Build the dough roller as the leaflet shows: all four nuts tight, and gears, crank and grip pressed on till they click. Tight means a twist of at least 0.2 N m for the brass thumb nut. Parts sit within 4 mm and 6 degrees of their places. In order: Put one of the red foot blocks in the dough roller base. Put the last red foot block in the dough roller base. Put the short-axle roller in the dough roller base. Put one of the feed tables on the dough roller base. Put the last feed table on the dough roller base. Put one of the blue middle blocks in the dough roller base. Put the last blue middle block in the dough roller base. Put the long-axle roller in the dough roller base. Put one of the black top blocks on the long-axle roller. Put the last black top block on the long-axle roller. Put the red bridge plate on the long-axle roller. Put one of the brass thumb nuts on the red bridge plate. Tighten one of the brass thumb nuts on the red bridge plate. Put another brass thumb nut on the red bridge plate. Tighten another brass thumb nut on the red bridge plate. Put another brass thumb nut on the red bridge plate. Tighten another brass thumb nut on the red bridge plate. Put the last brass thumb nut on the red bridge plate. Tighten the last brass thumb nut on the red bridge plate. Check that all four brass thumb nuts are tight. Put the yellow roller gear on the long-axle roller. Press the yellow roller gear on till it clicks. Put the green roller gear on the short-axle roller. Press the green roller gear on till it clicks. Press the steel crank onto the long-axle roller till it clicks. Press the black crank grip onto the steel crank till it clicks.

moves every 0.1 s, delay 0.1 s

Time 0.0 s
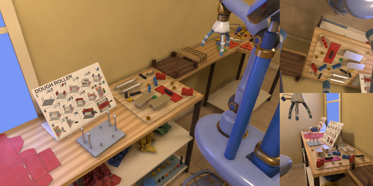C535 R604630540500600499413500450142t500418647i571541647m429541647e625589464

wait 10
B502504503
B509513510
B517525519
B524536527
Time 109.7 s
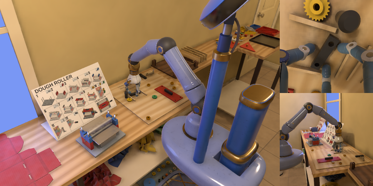C535 R487723562500600500454500589046t500469646i527515647m473516646e531616509

Rt500502500i497499500m501499500
Rt500508500i492496500m506496500
Rt500512500i490494500m509494500
Rt500505500i499499499m504498500
Rt500504499i494496498m505497499
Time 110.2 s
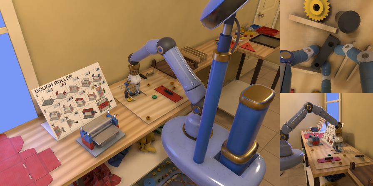C535 R487723562500600500454500589030t500478647i520512647m479512646e531616509

Rt500507497i490494495m509495496
Rt500509496i487493495m511494495
Rt500508497i491494497
R500499500t500508497i497495499m503495499
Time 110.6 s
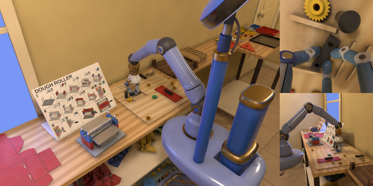C535 R487723562500600500454500589018t500480646i512509644m487510643e531616509

R500497500t500509497i500495500m500495500
R500495500t500508497i497495498m502496499
R500492500i496495497m503496498
R500490500
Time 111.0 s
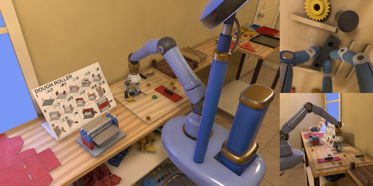C535 R487721562500600500454500589017t500480646i511509644m488509644e531615508

R501486500
R501484500
R500487500
R500491500500499499500
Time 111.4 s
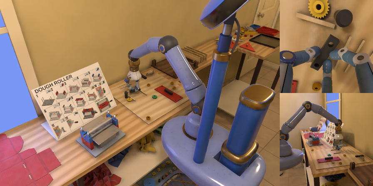C535 R487716562500600500454500589016t500480646i510509644m488509644e533613507

hold
R500498500500500500500
Ri498495498
hold
R500498499
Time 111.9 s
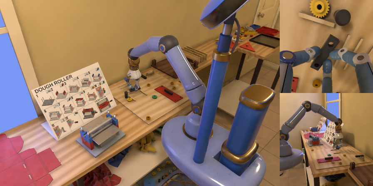C535 R487714562500600500453500588016t500480646i510509644m488509644e533612506

R499489496500498500500
R497479491500494500500
R491474476501484499500
R486474461501475499500
